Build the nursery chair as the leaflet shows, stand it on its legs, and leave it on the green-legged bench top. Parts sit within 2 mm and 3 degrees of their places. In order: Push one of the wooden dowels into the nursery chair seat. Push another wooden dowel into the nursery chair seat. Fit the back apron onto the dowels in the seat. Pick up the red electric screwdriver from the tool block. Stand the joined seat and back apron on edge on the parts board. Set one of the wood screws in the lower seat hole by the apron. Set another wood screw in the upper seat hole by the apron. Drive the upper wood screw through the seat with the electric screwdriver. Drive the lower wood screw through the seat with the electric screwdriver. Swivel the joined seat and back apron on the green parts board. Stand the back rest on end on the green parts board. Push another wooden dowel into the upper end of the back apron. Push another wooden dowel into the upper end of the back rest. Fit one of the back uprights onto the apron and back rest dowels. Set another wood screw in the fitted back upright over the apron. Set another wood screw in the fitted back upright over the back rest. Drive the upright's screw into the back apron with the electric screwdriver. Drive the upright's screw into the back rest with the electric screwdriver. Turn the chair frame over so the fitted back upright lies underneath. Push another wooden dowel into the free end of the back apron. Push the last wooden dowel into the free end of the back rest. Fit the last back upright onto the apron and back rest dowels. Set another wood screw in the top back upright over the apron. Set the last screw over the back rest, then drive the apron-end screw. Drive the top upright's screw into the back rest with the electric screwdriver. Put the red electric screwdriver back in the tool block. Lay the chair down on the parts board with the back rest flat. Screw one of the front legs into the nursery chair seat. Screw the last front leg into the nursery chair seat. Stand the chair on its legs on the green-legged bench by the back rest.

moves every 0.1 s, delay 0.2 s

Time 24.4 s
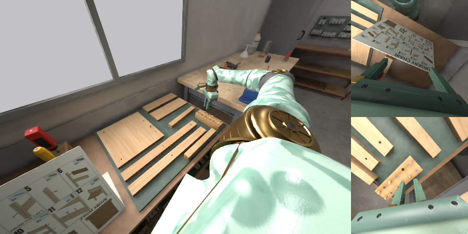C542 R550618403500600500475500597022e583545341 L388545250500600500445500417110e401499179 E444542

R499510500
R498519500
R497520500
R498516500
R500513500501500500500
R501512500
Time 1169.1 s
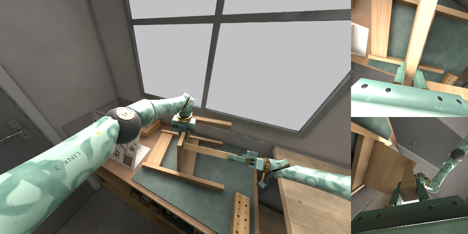C536 R558619333404500528483419444032e622569266 L509619364501600503596500472020e466548307 E503536

R499499499444499517500
R499499500448499516530e496490511
R500499500467499511500
R500499499487499504500
hold
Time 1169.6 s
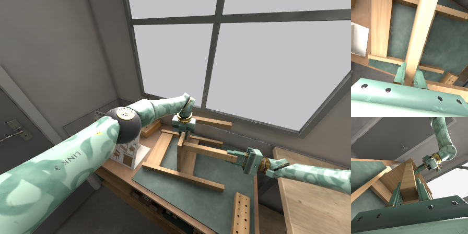C536 R558619333404501528511409540040e621565270 L509619365501600503596500472020e466548307 E503536

R499500500504500499500
R500500500523500493500
R500500500543500487500
R500499499554500484500
R500500499557500483500
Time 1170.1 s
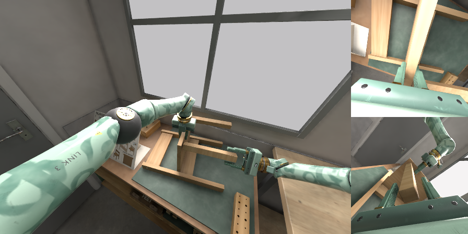C536 R558619333404501527510408539062e621565271 L509619365501600503596500472020e466548307 E503536

R500500499557500483500
R500500500557500483500
R500500500556500483500
R501500500556500483500e501505495
R501499499557500483500
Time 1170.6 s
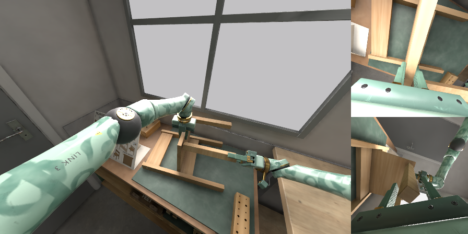C536 R557619333404500527484420443062e622570266 L509619365501600503596500472020e466548307 E503536

R500499500557500483500
R500500500557500483500
R500500500556500483500
R500500499556500483500
R500500499557500483500
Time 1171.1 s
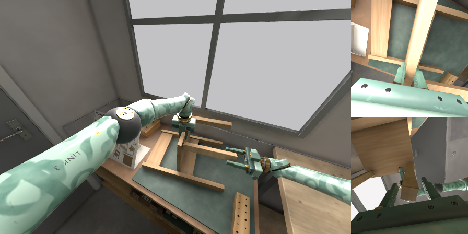C536 R558619333404501526474514404062e622574263 L509618365501600503596500472020e466547307 E503536

R500500500557500483500e499506495
R499500500557500483500
R499499500556500483500
R500500499556500483500
R500500499556499484500
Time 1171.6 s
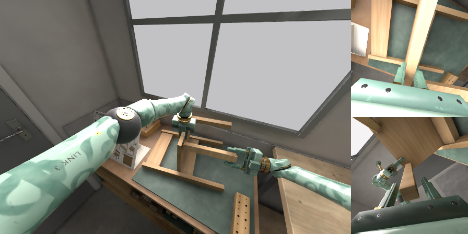C536 R558619333404501527492594466062e622578260 L509618365501600503596500472020e466548307 E503536

R500500499557499484500
R500500500557500484500e497507496
R500500500553500484460
R500500500534500490460
R500500500513500496460
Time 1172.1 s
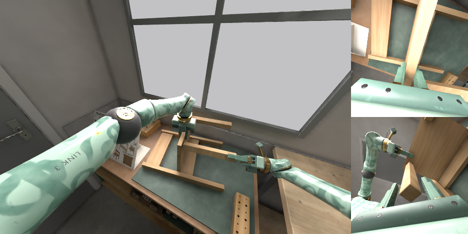C536 R558619333404501527518576562062e621582256 L509619365501600503596500472020e466548307 E503536

R499498500502500500490
R499498500500500500490
R499498500500500500490
hold
hold
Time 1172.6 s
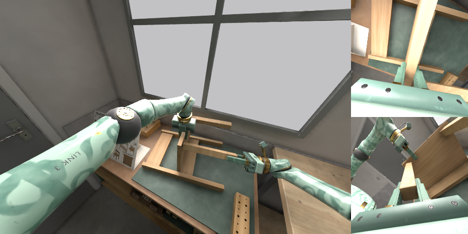C536 R558619333404502527524552582032e620583256 L509619365501600503596500472020e466548307 E503536

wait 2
R499499500477500507500
R499499500454500514500
R499499500443501517500
R499499500443501517500
R500499500443501517500
R500499500443501516500e504489507
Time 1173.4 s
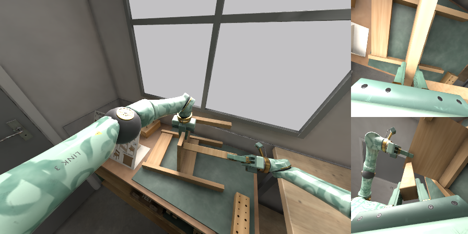C536 R558619333404501526513589545032e621582257 L509619365501600503596500472020e466548307 E503536

R500499500443500516500
R500500501443500516500
R500500500443500516500
R500500500443500516500
R500500500443500516500
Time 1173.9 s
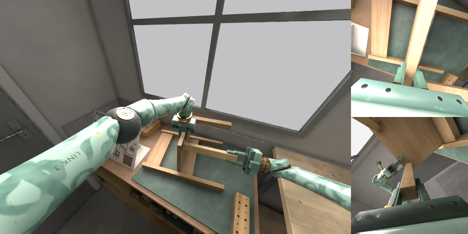C536 R558619333404500526485583446032e622577260 L509619365501600503596500472020e466548307 E503536

R500500500443500516500e501489508
R499500500443500516500
R499500500443499516500
R499500499444499516500
R499500499444499516500
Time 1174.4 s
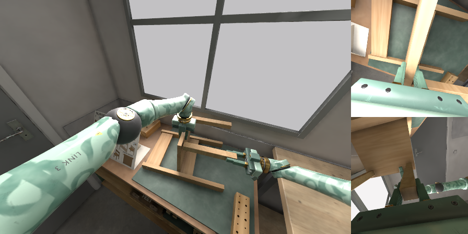C536 R558619333404500527473491404032e622573263 L509619365501600503596500472020e466548307 E503536

R499500499443499516500
R499500499443499517500
R499500499443499517500e498489510
R499499499444499517500
R499499499444499517500
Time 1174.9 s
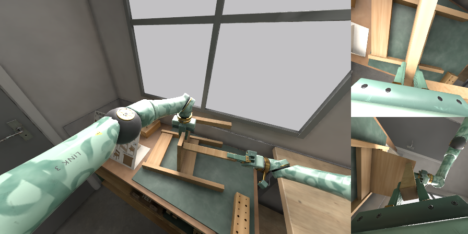C536 R558619334404500528489408462032e622569266 L509619365501600503596500472020e466548307 E503536

R499499499447499516530
R499498499466499511500
R499498499487499505500
hold
hold
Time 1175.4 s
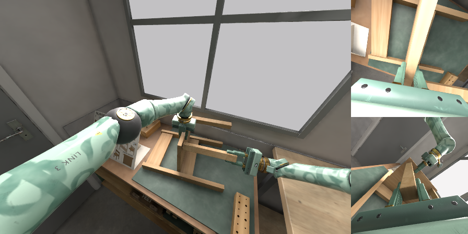C536 R558620334404501528513414549032e621565271 L509619365501600503596500472020e466548307 E503536

R499499499501500500500
R499500499504500499500
R500500499523500493500
R501500500544500487500
R501500500554500483500
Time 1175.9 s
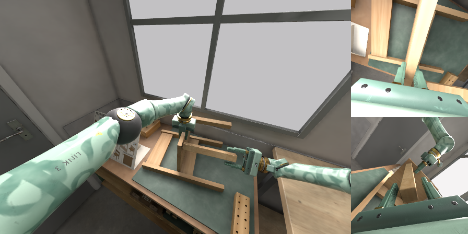C536 R558619333404501527513414549062e621565271 L509619365501600503596500472020e466548307 E503536

R500500500556500483500e502506494
R499499499557500483500
R499499499557500483500
R501500499556500483500
R501500500556500483500
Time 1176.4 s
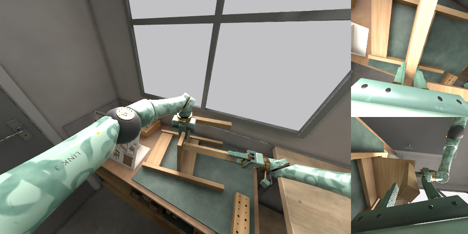C536 R558619333404500527489409461062e622568267 L509618364501600503596500472020e466547307 E503536

R500500500557500483500
R500500499557500483500
R500500499556500483500e500505495
R500500500556500483500
R499500500556500483500
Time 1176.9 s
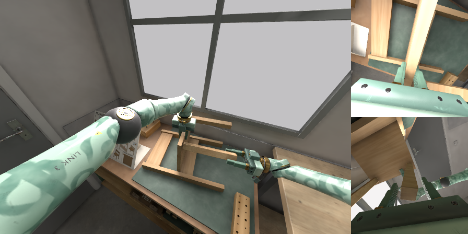C536 R558619333404500527473492404062e623573263 L509618365501600503596500472020e466547307 E503536

R500500499557500483500
R500500499557500483500
R500500500557500483500
R500500500556500483500
R500500500556500483500
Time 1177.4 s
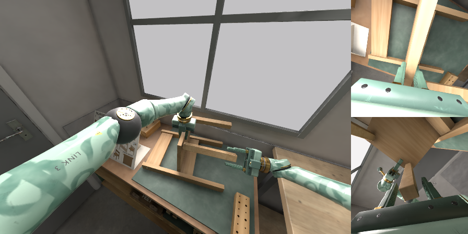C536 R558619333404501527486584447062e622577260 L509619365501600503596500472020e466548307 E503536

R500500500557500483500e498506496
R500499500557499483500
R500499499557499484500
R499500499553500485460
R499501500533500490460
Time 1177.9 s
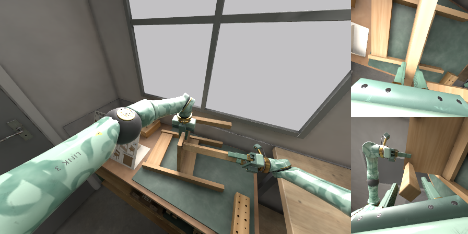C536 R558619333404502527514588545062e621581257 L509619365501600503596500472020e466548307 E503536

R500500500513500496460
R500499500502500500469
hold
hold
R500499499477500507500
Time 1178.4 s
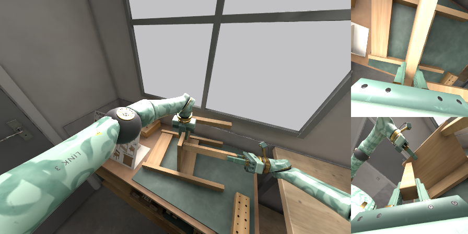C536 R558620333404501527524552582032e620584255 L509619365501600503596500472020e466548307 E503536

R500498499455500514500
R500498500444500516500
R500499500443500516500e504489507
R500499500443501516500
R500499500444501516500
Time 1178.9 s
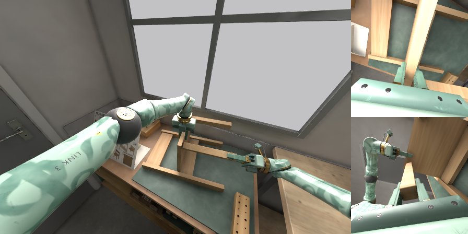C536 R558619333404501526511593535032e621582257 L509619365501600503596500472020e466548307 E503536

R500500500444501516500
R500500500443500516500
R500500500443500516500e502489507
R500500500443500516500
R500500500443500516500
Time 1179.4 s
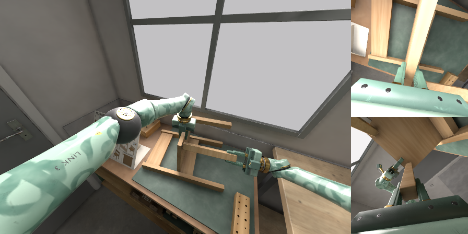C536 R558619333404500526483577438032e622578260 L509619365501600503596500472020e466548307 E503536

R500500500443500516500
R500500500443499516500
R500500499443499516500
R500500499443499516500e501488508
R500500499443499516500
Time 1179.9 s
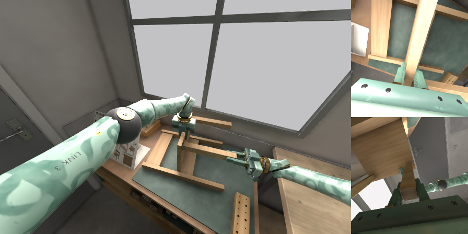C536 R558619334404499527473480406032e622574263 L509619365501600503596500472020e466548307 E503536

R500500499443499516500
R499500499443499516500
R499500499444499517500
R499499498444499517500
R499499498443499517500e498488509
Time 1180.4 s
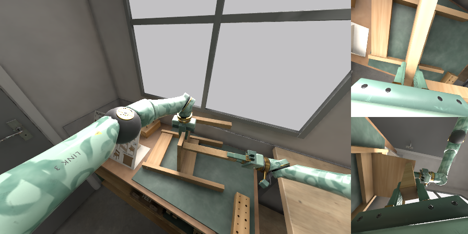C536 R558619334404500528491405472032e622569267 L509618364501600503596500472020e466547307 E503536

R499499499447499516531
R500498499466499511500
hold
hold
R499500500504500499500
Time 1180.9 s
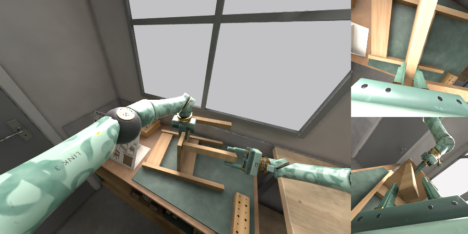C536 R558619333404501528514415550063e621564271 L509619365501600503596500472020e466548307 E503536

R499500500523500493500
R500500499544500487500
R500500499555500483500
R500500500556500483500
R500499500556500483500e501506495
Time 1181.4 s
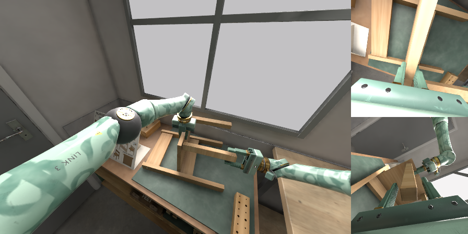C536 R558619333404500528503401511063e622566269 L509619365501600503596500472020e466548307 E503536

R500500499556500483500
R500500499557500482500
R500500499557500483500
R500499500557500483500
R500500500556500483500
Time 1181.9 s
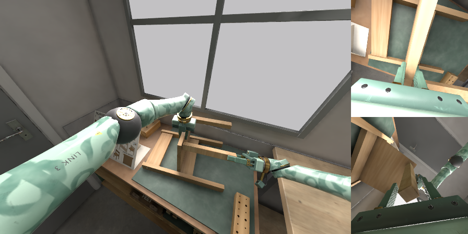C536 R558619333404501527477442421063e622570265 L509619365501600503596500472020e466548307 E503536

R500500499556500483500
R500500499556500483500
R500500500556500483500e500505496
R500500500557500483500
R500500500557500483500
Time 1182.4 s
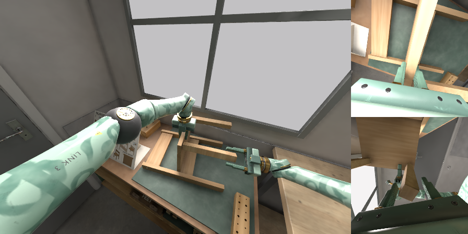C536 R558619333404501527476544413063e622575262 L509619365501600503596500472020e466548307 E503536

R500500499556500483500
R500500499556500483500
R500500499556499483500
R500500500557499483500
R500500500557500484500
